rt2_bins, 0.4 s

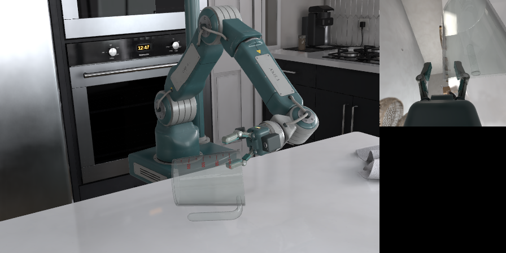R 530 -248 116, -13 -99 -11, 7 10 -99, 44. Base. Camera 1189 -873 435, -75 60 -28, 63 77 -5

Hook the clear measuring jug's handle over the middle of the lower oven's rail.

0 128 128 128 128 128 130 239 128 128 128
